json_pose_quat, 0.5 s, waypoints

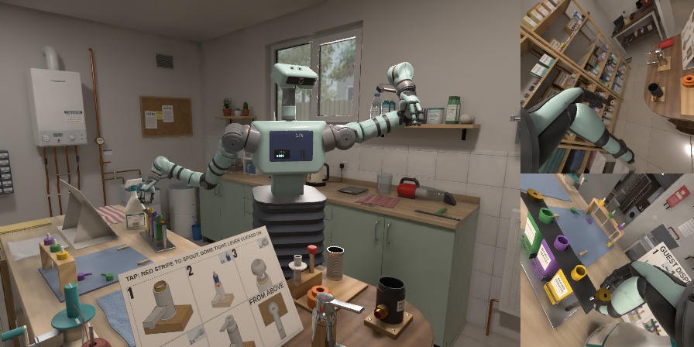R -194 -682 168, 0 0 -100, 74 -67 0, 20, tips 13 23 104, 18 55 105, 3 55 105. L 316 366 562, 0 0 -100, -100 0 0, 81, tips 13 10 103, 18 -89 104, 3 -90 105. Base. Camera 1360 -246 571, -98 9 -17, 9 100 -1
{"right": {"position": [-0.194, -0.682, 0.168], "rotation": [0.001, 0.915, 0.404, 0.000], "gripper": 0.020, "thumb": [0.013, 0.023, 0.104], "index": [0.018, 0.055, 0.105], "middle": [0.003, 0.055, 0.105]}, "left": {"position": [0.316, 0.366, 0.562], "rotation": [0.001, -0.707, 0.707, -0.001], "gripper": 0.081, "thumb": [0.013, 0.010, 0.103], "index": [0.018, -0.089, 0.104], "middle": [0.003, -0.090, 0.105]}, "base": [0.000, 0.000, 0.000]}

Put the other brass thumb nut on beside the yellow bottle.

{"right": {"position": [-0.190, -0.682, 0.152], "rotation": [0.010, 0.913, 0.407, -0.006], "gripper": 0.005, "thumb": [0.013, 0.030, 0.102], "index": [0.018, 0.051, 0.104], "middle": [0.003, 0.052, 0.104]}, "left": {"position": [0.316, 0.366, 0.561], "rotation": [-0.002, -0.707, 0.707, 0.000]}}
